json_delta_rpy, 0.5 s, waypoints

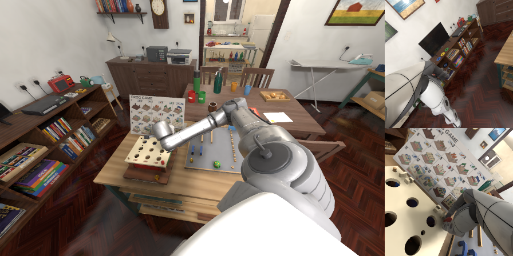R 611 -317 123, -1 -10 -99, 75 -65 6, 2, tips 17 38 134, 18 64 135, 7 48 71, -11 36 72. L 352 421 492, 0 0 -100, -97 -26 0, 104, tips 9 10 133, 25 -112 135, 6 -113 135, -11 -113 131. Base. Head -42 42. Camera 113 -54 719, 55 -50 -67, -67 -74 0

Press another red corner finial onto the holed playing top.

{"right": {"position": {"x": -1.3, "y": -1.5, "z": 0.0}, "rotation": {"roll": 0.2, "pitch": 0.4, "yaw": 0.0}, "grip": 0.00, "thumb": {"thumb_x": 2.3, "thumb_y": 15.4, "thumb_z": -5.2}, "index": {"index_x": 2.3, "index_y": -15.8, "index_z": -5.7}, "middle": {"middle_x": -0.1, "middle_y": -0.1, "middle_z": 0.3}, "ring": {"ring_x": 0.0, "ring_y": 0.0, "ring_z": 0.3}}, "left": {"position": {"x": 1.6, "y": -1.4, "z": 0.1}, "rotation": {"roll": 0.1, "pitch": 0.0, "yaw": -0.3}}, "base": {"forward": 0.1, "left": -0.3, "turn_left": 0.0}}
